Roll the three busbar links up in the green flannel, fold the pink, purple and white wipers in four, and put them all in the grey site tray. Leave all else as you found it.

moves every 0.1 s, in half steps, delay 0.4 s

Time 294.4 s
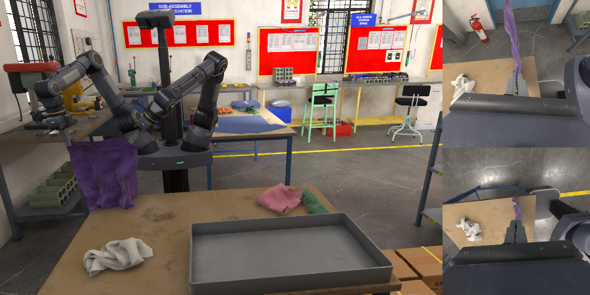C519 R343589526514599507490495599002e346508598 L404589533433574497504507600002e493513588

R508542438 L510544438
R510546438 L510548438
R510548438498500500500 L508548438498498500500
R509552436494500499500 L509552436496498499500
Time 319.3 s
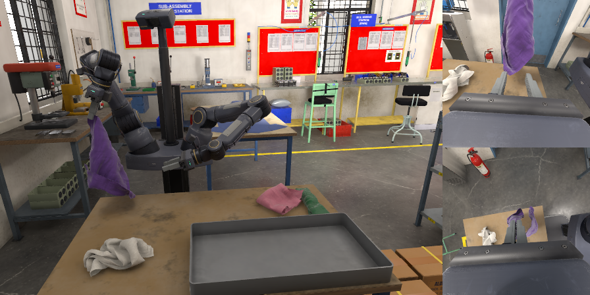C519 R374557519459591494496505600002e354508588 L437614529404526489489500599040e543563584

R499492502502498500500
hold
hold
hold
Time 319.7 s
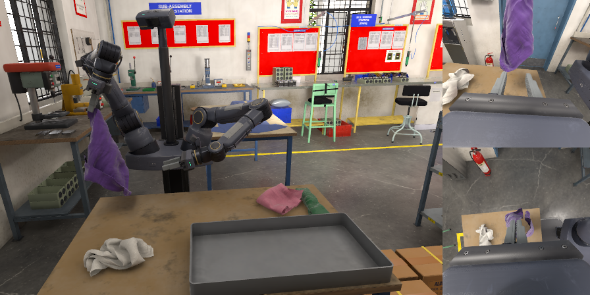C519 R375551519458591495490501600002e356509587 L437613529403522489489500599040e545566585

hold
hold
hold
R497500503
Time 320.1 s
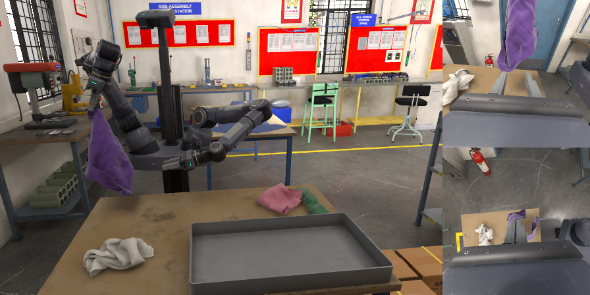C519 R375551519458591496489500599002e356509586 L437613529403521489489500599040e545567585

hold
hold
hold
hold
